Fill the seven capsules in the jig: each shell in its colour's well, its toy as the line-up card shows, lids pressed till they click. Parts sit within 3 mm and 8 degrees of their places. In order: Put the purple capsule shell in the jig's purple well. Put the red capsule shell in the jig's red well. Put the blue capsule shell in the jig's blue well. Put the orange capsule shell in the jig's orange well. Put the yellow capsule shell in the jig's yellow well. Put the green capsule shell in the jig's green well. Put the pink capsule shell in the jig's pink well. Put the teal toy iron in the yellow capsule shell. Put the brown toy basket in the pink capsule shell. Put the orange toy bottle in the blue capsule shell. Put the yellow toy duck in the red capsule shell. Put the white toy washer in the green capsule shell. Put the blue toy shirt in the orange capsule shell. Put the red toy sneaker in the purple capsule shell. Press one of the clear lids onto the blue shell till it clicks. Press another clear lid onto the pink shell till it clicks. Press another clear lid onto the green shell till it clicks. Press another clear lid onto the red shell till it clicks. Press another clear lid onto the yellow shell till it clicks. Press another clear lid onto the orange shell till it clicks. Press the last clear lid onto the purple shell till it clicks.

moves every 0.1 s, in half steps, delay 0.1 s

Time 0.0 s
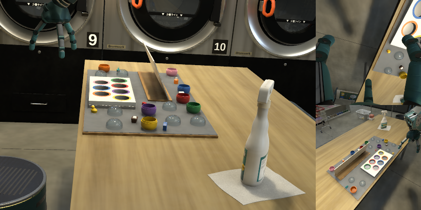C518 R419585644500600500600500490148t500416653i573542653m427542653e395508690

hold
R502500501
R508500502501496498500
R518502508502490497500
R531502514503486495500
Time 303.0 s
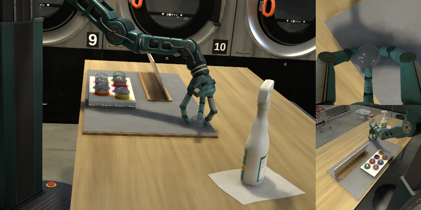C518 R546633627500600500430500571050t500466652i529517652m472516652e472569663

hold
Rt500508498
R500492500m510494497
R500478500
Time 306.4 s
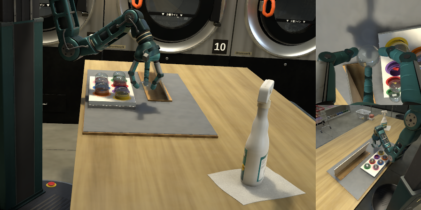C518 R496615664501600500416501554048t500467652i528516652m473516652e425592684

R431502573502534501500
R436506562501536503500i491493497
R445510546501534503500i491493497
R455512529502528501500i491493497m509494496
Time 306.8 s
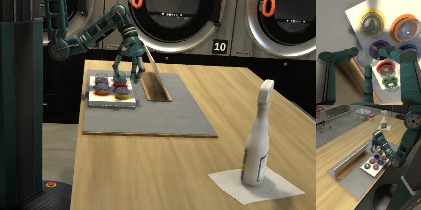C518 R481615680501600500430501571048t500467652i528516652m473516652e413594688

R474508512502516501500i491493497m509494496
Ri492493497m509494496
Ri491493497m509493497
R502500501i491493497m510493497
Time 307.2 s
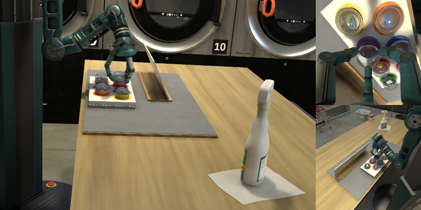C518 R475617683500600500440500580048t500467652i528516652m473516652e409594688

R502502501i491493497m510493497
R501514503i491493497m510493497
R501526503i491493497m510493497
R501530503i491493497m510493496
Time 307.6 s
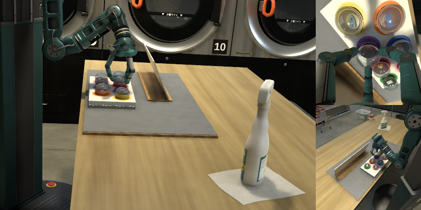C518 R475618684500600500440500580049t500467652i528516652m472516652e408594688

R499526502i491493497m510493496
R500516500i491493497m510493496
Ri491493497m509493496
Ri491493497m508494497
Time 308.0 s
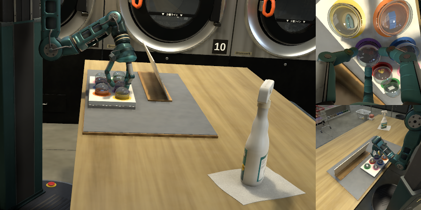C518 R475623684500600500440500580048t500467652i529517652m473515652e406594687

Ri491493497m508494497
Rt500511497i488491495m511492496
R500506500t500518494i479485490m520487491
R500508500t500523491i473482486m526483486
R500512500i473482485m526483486
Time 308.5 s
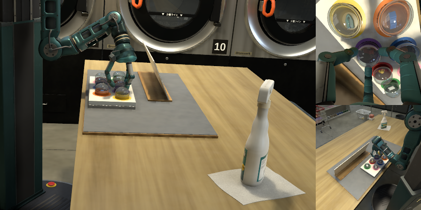C518 R475623684500600500440500580047t500467652i528516652m474515651e406594687

R502516501t500523491i473482486m525484487
R502518501i473482486m525484487
R501520503i473482486m525484487
R502524501m527485486
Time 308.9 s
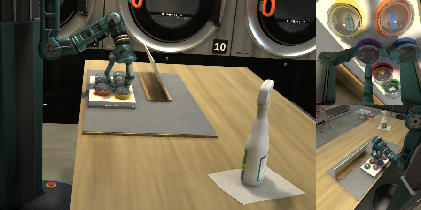C518 R475624684501600500440500580047t500467652i528516651m474515651e405594687

R502524501
hold
hold
R499514502
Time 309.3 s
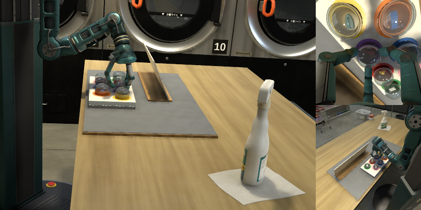C518 R475624684501600501440500580047t500468652i529517651m475515650e405594687

R499506502
R499498502
R499494502499500502500
R499494502
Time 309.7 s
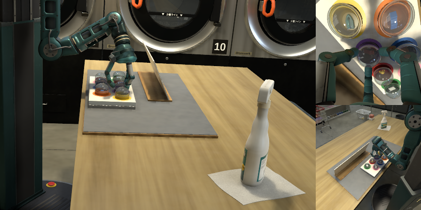C518 R475624684500600501440500580046t500468651i529517651m475515650e406594687

hold
hold
hold
R500502500
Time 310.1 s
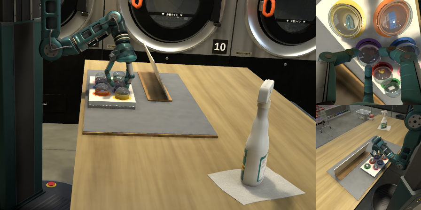C518 R475623684500600500440500580046t500469651i529517651m475514651e406594688

R500506500
hold
hold
hold
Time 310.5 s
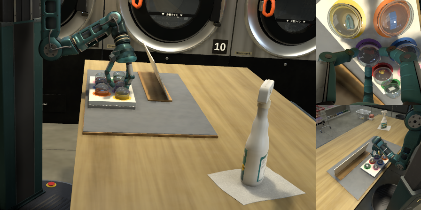C518 R475623684500600500440500580046t500468651i529517651m475515651e406594687

R500504500t500511496i485491494m514492494
Rt500499500i499500500m501500500
Ri501500500m499500500
R500500500t500499500i501501500m499501500
R500476500500502500500t500499500i501501500m499501500
R500454493500506500500t500498500i501501500m498501500
R499454474500518500500t500491500i507504500m491505501
